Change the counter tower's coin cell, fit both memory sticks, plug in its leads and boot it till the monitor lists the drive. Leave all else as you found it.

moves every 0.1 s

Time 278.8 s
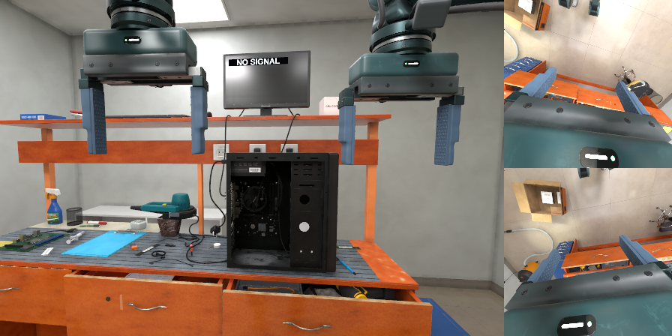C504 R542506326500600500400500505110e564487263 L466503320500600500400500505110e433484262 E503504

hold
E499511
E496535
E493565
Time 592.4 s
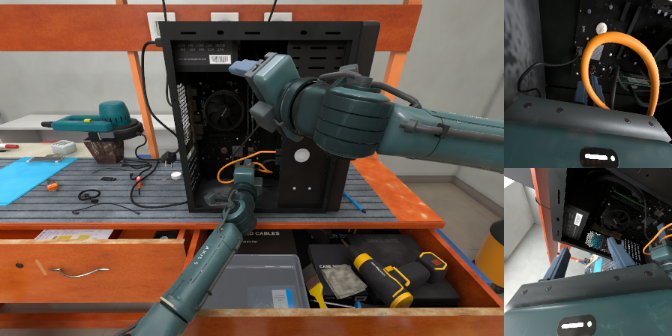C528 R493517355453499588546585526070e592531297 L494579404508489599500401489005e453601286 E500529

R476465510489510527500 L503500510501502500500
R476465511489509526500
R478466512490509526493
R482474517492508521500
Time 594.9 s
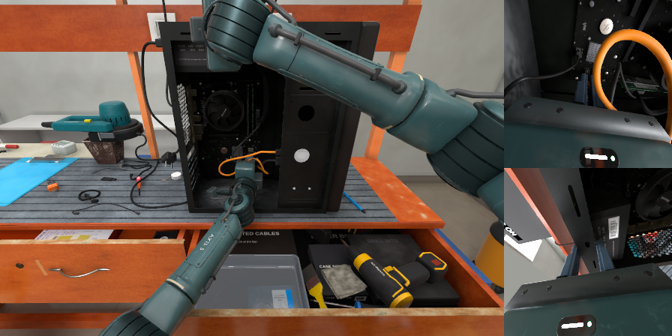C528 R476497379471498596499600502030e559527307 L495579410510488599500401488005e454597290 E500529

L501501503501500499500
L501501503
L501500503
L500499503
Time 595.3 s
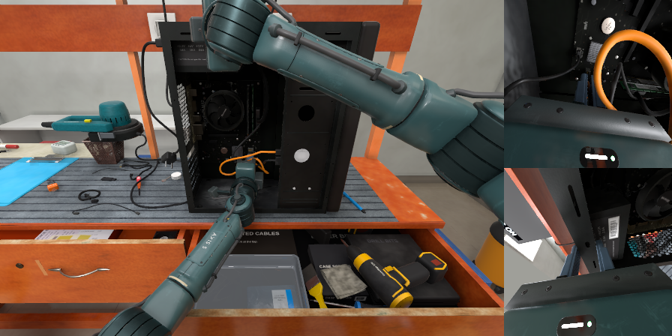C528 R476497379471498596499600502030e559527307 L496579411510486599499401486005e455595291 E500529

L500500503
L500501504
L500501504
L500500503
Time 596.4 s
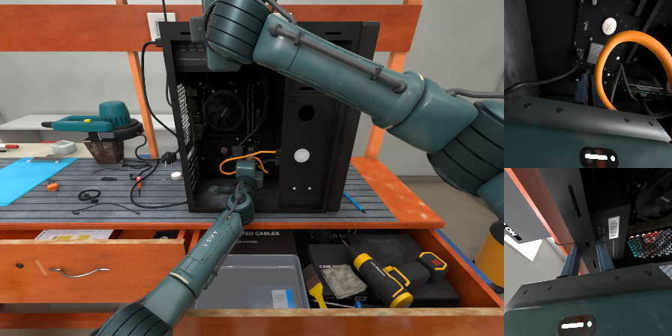C528 R476497379471498596499600502030e559527307 L496580412510487599499401487005e455594291 E500529

R501500500 L499500501499499500500
L499500502
R501501500 L499500502
L498501502
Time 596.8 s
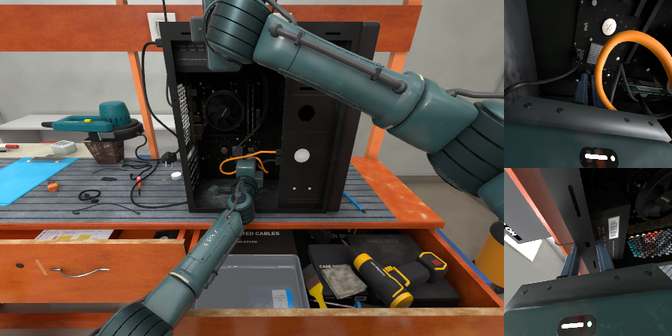C528 R477497379471498596499600502030e559527307 L496580412510487599499401487005e456594292 E500529

L497502502
L496502502
L497502502
L496503502
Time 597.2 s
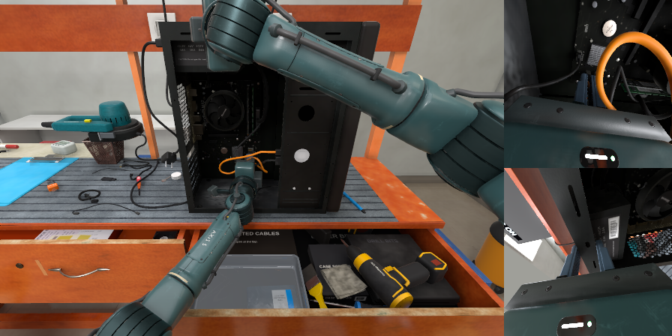C528 R476497379471498596499600502030e559527307 L495580412510487599499401487005e455594292 E500529

R502501500 L495504502
R502502500 L496503502496497500500
R502503500 L496502503493494500500
L497502503493494500500
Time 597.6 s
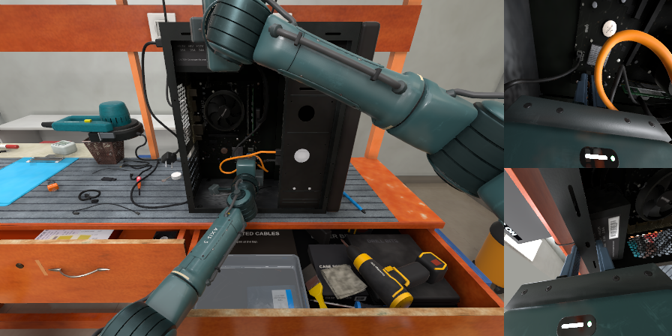C528 R476497379471498596499600502030e559527307 L495580413506492600499400492005e457594292 E500529

R502504501 L497502503494495500500
L497502503495496500500
L497501503496496500500
L497501502497497500500
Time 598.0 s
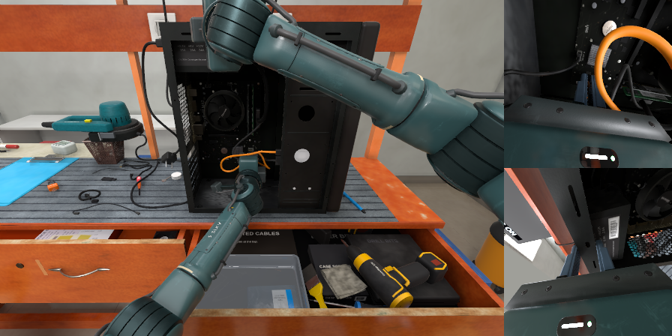C528 R477497379471498596499600502030e559528307 L495580413502498600499400498005e459592292 E500529

hold
hold
R501506501 L497501503
R501507501 L498501504
R501509501 L498501505
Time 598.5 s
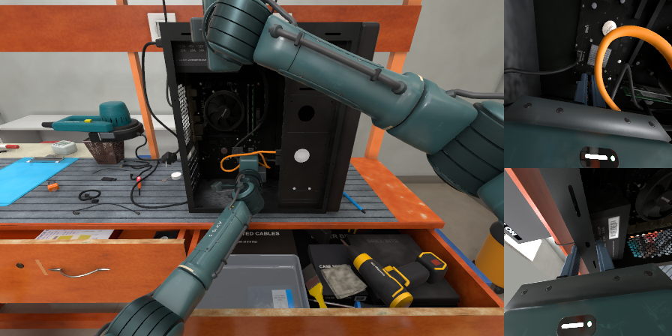C528 R477497379471498596499600502030e559528307 L495580413502499600499400499005e460591293 E500529

R501510501 L499500506
hold
hold
hold
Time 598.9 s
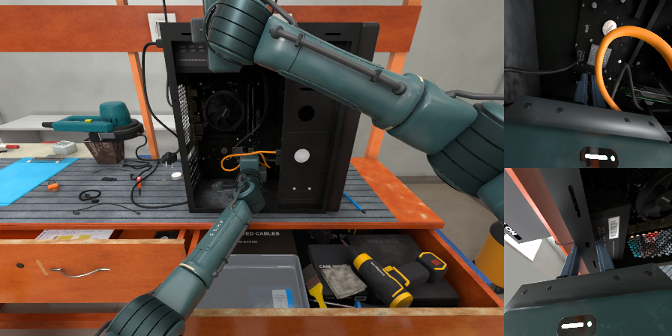C528 R477497379471498596500600502030e560528307 L496580414501499600499400499005e460591293 E500529

hold
R501508501 L498501504
R501505501 L498501503
R502502500 L499501502
R502499500 L499501502500500500510
L499501501500500500509
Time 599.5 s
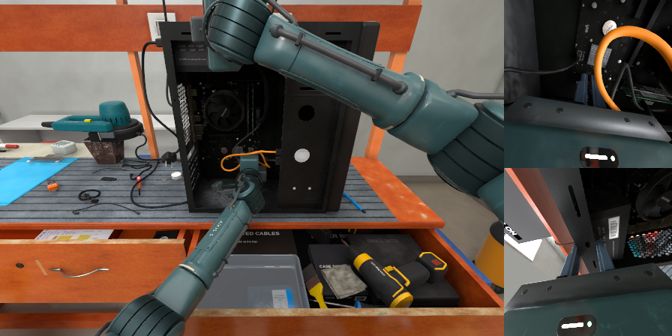C528 R477497379471498596500600502030e560528307 L495579413501499600499400499007e460591293 E500529

hold
hold
L501499500
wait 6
L501500499
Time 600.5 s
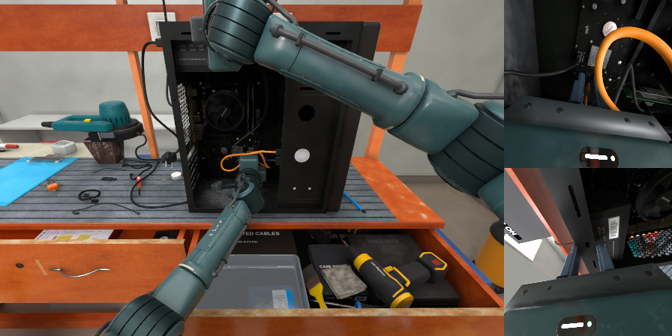C528 R477497379471498596500600502030e560528307 L495580414501499600499400499014e460591292 E500529

hold
L501500500
hold
hold
L500500497
